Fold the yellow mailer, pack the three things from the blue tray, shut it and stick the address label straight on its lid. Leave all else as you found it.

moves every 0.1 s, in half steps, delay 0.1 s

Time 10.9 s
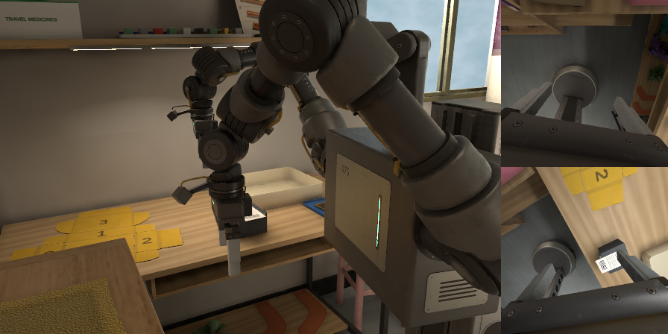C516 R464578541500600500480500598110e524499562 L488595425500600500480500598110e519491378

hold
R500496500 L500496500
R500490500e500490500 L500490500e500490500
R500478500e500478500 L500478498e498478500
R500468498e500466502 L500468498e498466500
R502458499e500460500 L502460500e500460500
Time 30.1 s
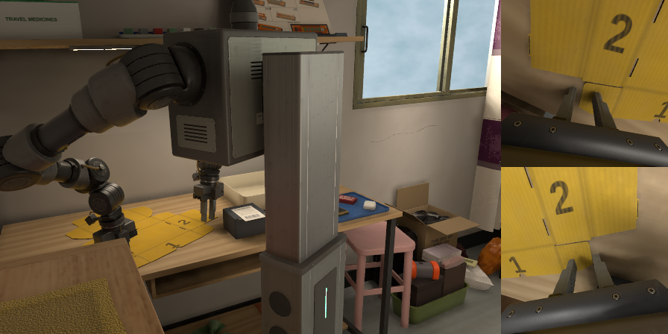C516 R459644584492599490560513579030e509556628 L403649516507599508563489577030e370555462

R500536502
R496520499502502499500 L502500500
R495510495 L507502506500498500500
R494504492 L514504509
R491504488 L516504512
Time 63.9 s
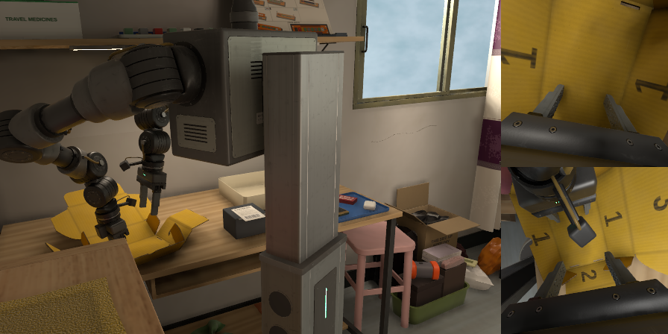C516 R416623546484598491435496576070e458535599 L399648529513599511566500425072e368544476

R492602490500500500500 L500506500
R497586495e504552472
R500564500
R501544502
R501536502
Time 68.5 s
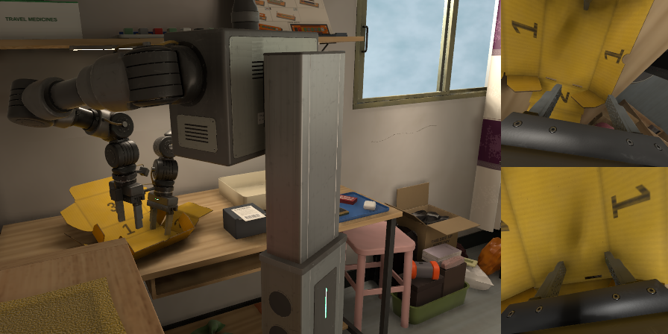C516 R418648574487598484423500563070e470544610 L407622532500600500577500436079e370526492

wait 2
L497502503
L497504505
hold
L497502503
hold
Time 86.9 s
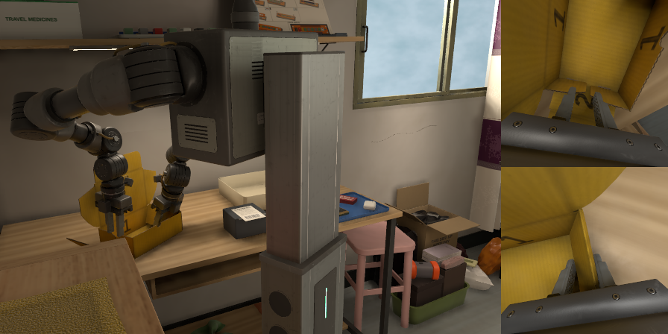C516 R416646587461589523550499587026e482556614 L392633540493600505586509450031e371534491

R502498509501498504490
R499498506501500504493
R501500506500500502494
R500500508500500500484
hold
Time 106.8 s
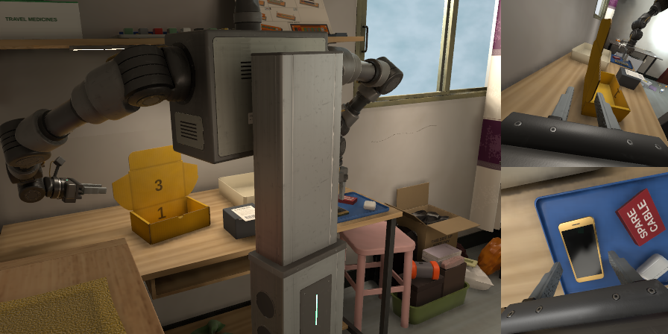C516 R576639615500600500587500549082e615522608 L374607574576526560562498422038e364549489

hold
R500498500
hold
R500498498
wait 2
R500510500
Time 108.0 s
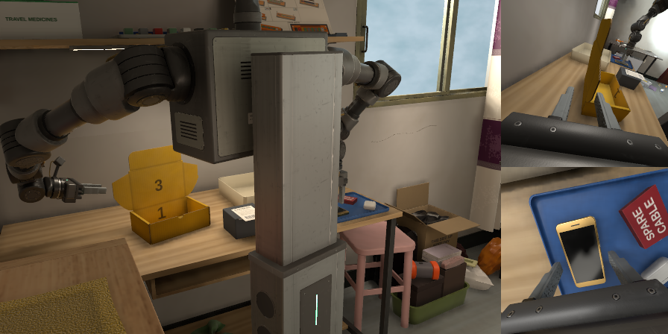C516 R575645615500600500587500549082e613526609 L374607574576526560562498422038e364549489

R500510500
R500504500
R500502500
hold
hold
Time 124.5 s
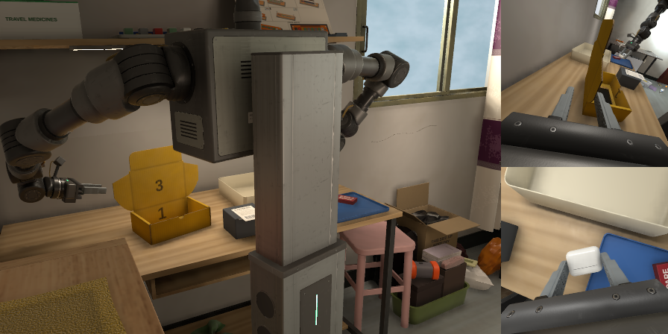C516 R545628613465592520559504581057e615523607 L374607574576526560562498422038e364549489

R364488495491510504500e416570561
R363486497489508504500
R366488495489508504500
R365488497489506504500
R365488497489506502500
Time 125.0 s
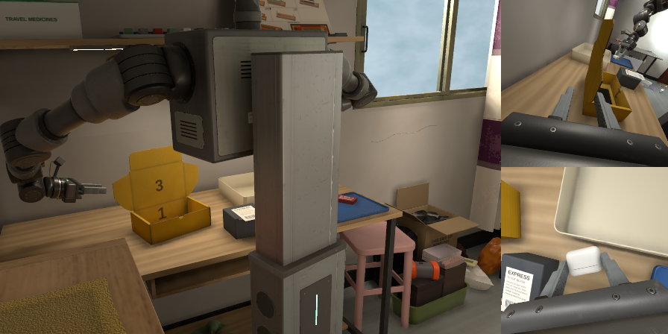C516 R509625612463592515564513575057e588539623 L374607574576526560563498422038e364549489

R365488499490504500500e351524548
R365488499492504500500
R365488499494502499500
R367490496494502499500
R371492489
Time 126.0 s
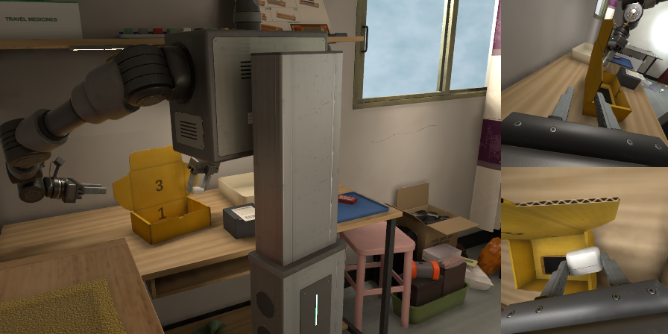C516 R441622601464593506567521571057e516547624 L374607574576526560563498422038e364549489

R403508424e394510445
R409506432e405510441
R419506440e419506444
R441504453500500502500e441502455
R464502471
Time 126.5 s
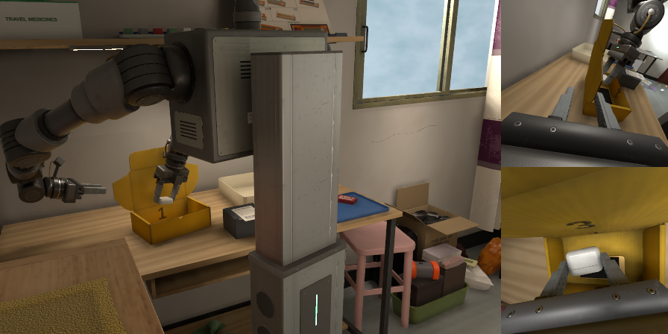C516 R417624582464593507567520572057e493549610 L374608574576526560562498422038e364549489

R483500486
hold
hold
hold
hold
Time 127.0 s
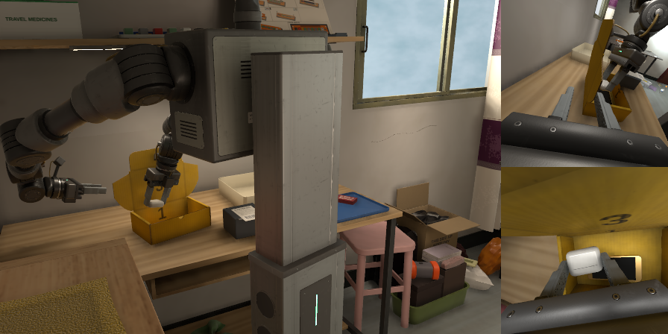C516 R414624580464593506567521571057e491549608 L374607574576526560562498422038e364549489

hold
hold
R502500500
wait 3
R498514501502502499500
R495530505505504495500
R490546508509508490500
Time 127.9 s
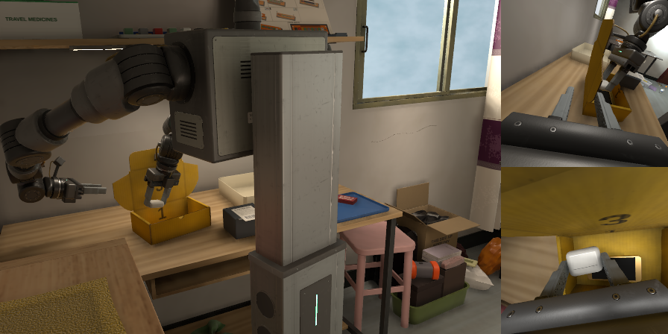C516 R414626580465593508568520571057e489550606 L374607574576526560562498422038e364549489

R485554513514514485500
R484556515516516483500
R487552513516514485500
R494546509511510490500
R499538504505506495500
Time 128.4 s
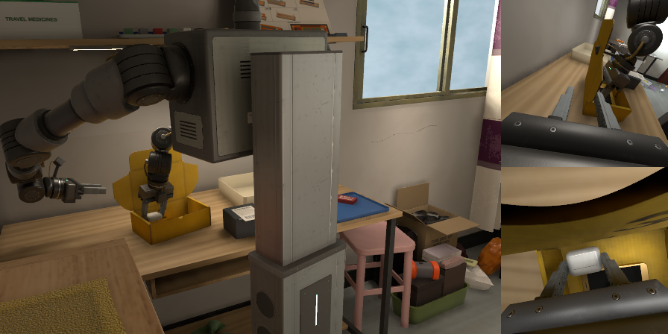C516 R410641583479595522577502564057e478554591 L374607574576526560563498422038e364549489

R501526502502502499500
R502518500
R500510500
R499504498
hold
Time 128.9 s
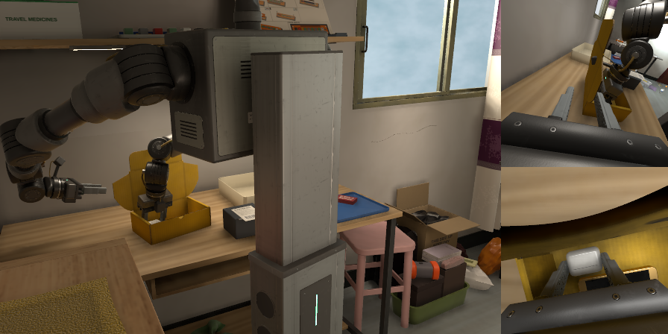C516 R410646584481595524578500563058e478556588 L374607574576526560562498422038e364549489

R500502500
hold
hold
R500500500
hold
hold
hold
R500500500500500500509
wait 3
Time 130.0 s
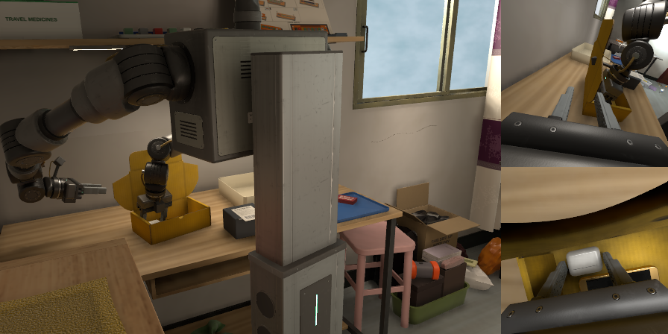C516 R410646584481595524578500563066e477556587 L374607574576526560562498422038e364549489

R502496500
R502488499500498502500
R505474497497496503500
R508448492492494508500
R517424488487490513506
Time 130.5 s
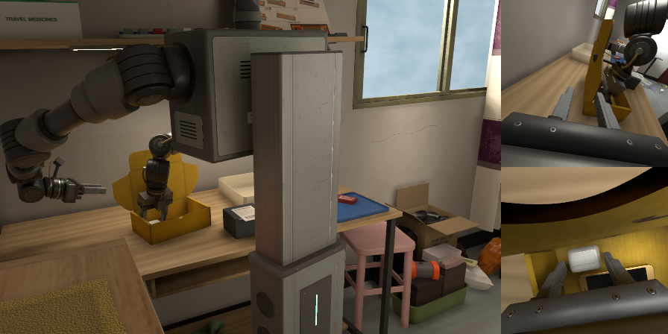C516 R411640583477595521576504565066e480554593 L374607574576525560562498422038e364549489

R530408484484486517500e557474583
R549408491484486517514
R575426503486492515500
R598452519489498512509
R620478532492502508500
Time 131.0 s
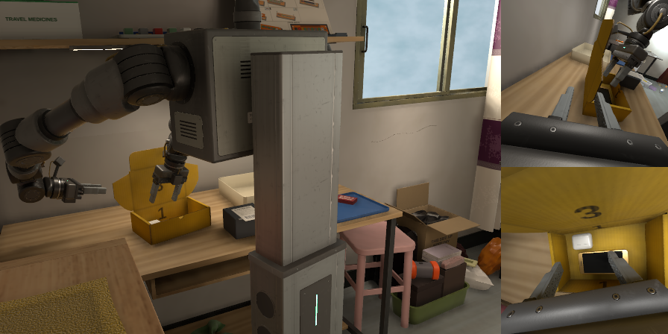C516 R430619583462592507568524569089e502551615 L374607574576525560562498422038e364549489

R632494541492506506500e641508564
R639500545494508507500e656504555
R643502548494512507500e665500540
R639506545495516505500
R639508545497520505503
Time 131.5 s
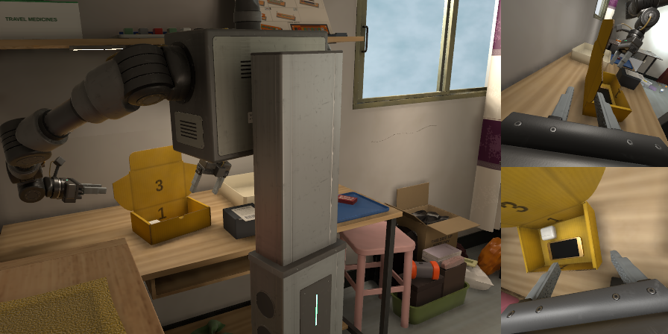C516 R463619595457590506573530561089e543552627 L374607574576526560562498422038e364549489

R638512544497524505500
R637512546497528503500
R639514547498530501500
R639512547498530501500
R641512547498534500500
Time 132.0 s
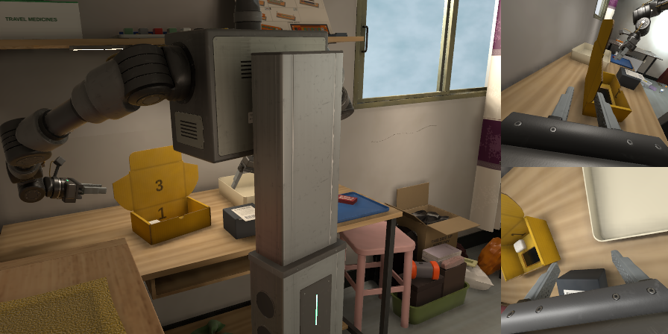C516 R500623607457589515585534540092e588546620 L374607574576526560562498422038e364549489

R643512548499536498500
R639512547499538496500
R643514548498542491500
R641514545498542489500
R643512546499544487500
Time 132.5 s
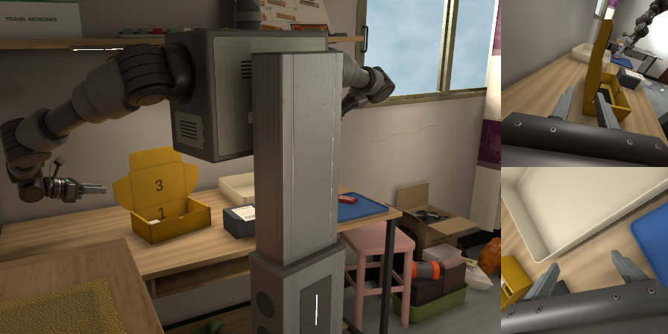C516 R538626620470592527595529506092e613526609 L374607574576526560562498422038e364549489

R642512543497546485500
R642512541496548481500
R639512538495548478500
R637512538493548476500
R630516534493546476500
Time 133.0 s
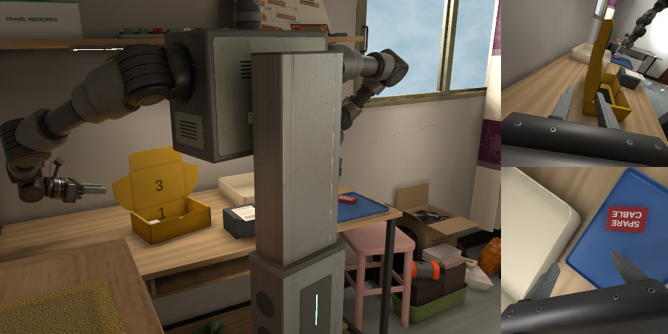C516 R576629631500595530592512464092e619515605 L374607574576526560562498422038e364549489

R604518528496538481500
R558516514496522489500
R523510505499508496500
R510508502500502498500
R508508502500502498500
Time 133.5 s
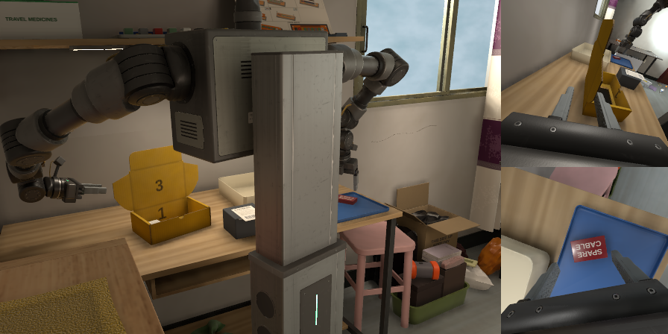C516 R591633635514595527585503447092e619515605 L374607574576526560562498422038e364549489

R508508502499504498500
R510510502499504498500
R509510504
R508508502500502498500
R508508502500504498500
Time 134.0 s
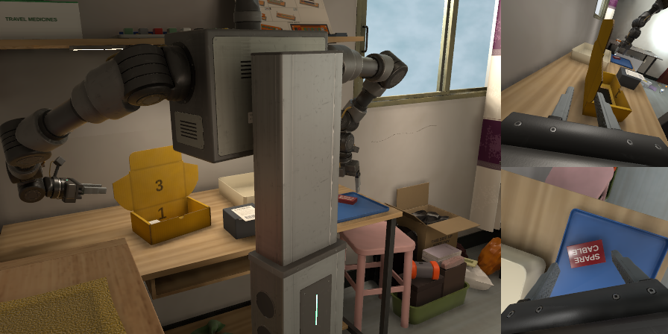C516 R593635636516595526583501444092e618517605 L374607574576526560562498422038e364549489

R510510500500504498500
R508518500e501520496 Le502500500
R502520500
R503518497498502500500
hold
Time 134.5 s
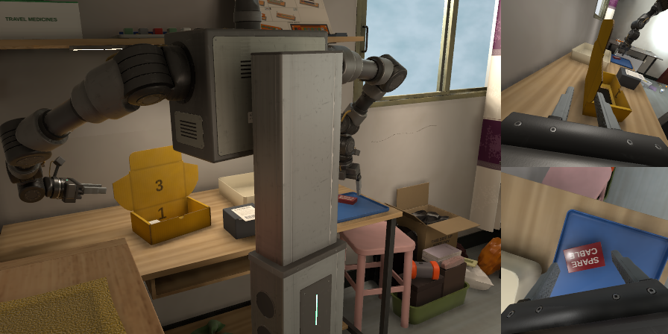C516 R595639636518595525582500443092e618521605 L374607574576526560563498422038e364549489

hold
hold
R501508502500498500497
R501516504
R501522502
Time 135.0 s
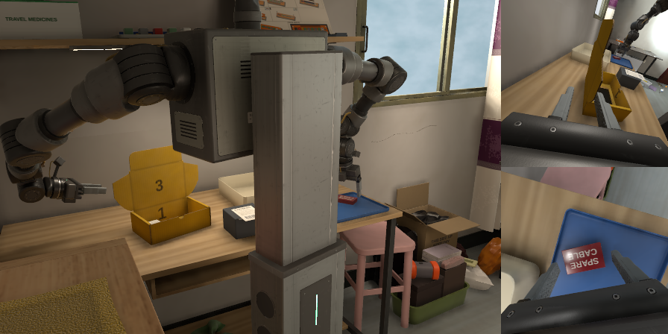C516 R595641637517595525582500443089e618523605 L374607574576526560562498422038e364549489

R500524500
R500520498
R500514500
R500508500
R500504500
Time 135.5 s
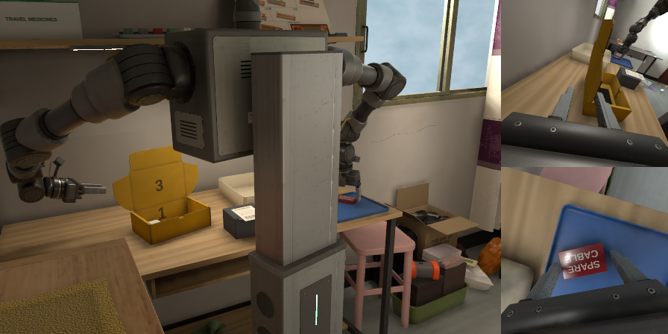C516 R595645637517595525582500443089e617527604 L374607574576526560562498422038e364549489

hold
hold
R500500500500500500497
hold
hold
R500500500500500500497
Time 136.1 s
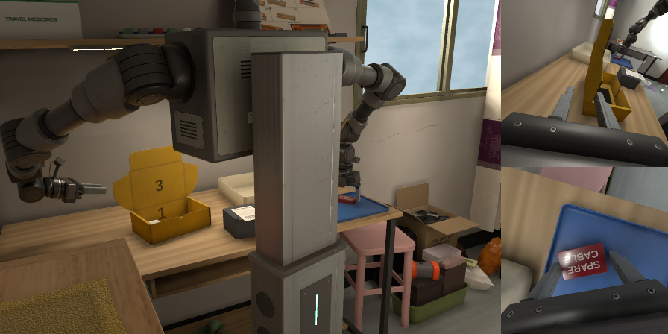C516 R595646637517595525582500443086e617527604 L374607574576526560562498422038e364549489

hold
R500500500500500500497
hold
R500500500500500500497
hold
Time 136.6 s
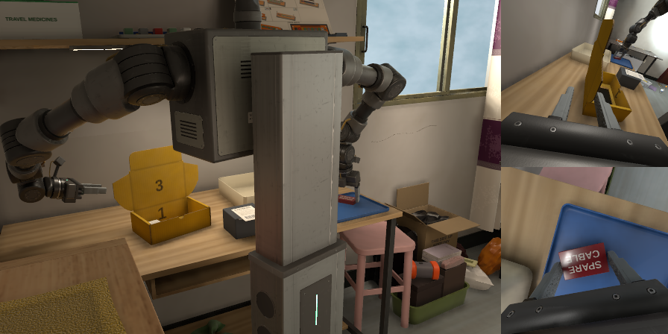C516 R595646637517595525582500443078e617527604 L374607574576526560562498422038e364549489

R500500500500500500497
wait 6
R500492500
R499482498
R495464497502498500500
R484450490504492501500
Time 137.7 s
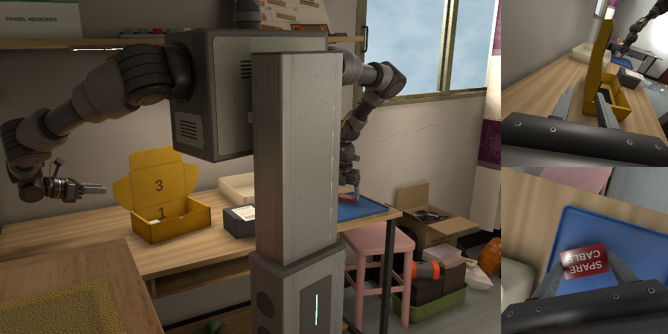C516 R595642636517595526582500443077e618524605 L374607574576526560562498422038e364549489

R460444478505480503500
R434450464509468506500
R407462450513454507500
R385474438516444510500
R375480436517444508500
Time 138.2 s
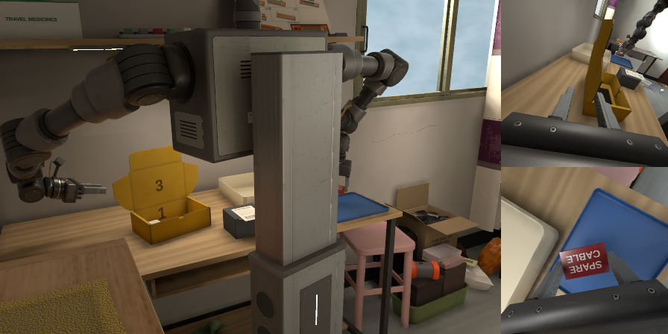C516 R575630626501593538596509474077e619516605 L374607574576526560562498422038e364549489

R371484437516444504500
R369488445513446497500
R374492450510452492500
R397494466508464494500
R427496477503476495500
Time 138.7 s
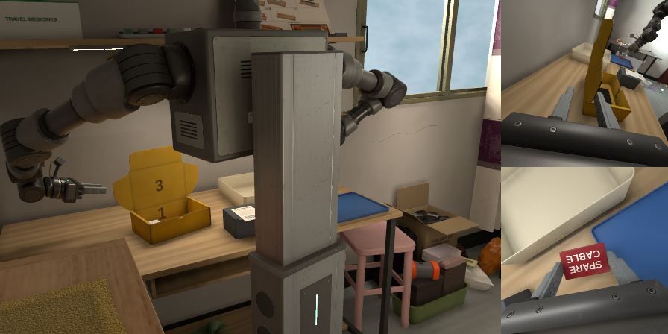C516 R543627612485588544598507519077e616538601 L374607574576526560562498422038e364549489

R442498483503482497500
R444498483500482498500e456542523
R447498481500482498500e434532544
R445494489500484500500e412524562
R446494492498486501500e401520563
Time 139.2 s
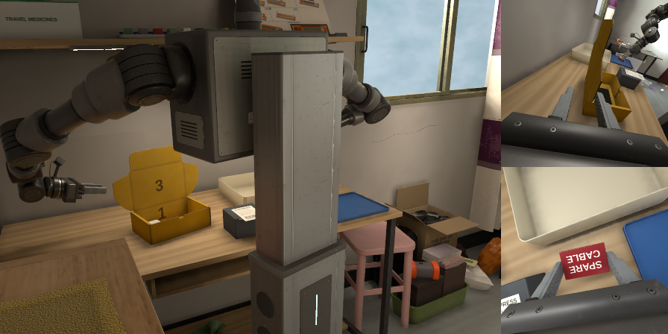C516 R527626607479588542593505536077e602549610 L374607574576526560562498422038e364549489

R448494494496488501500e402516557
R448496492494488501500e413512548
R445494491493486503500e427500539
R415490493490480506500e435494534
R382484493483474510500e434496526
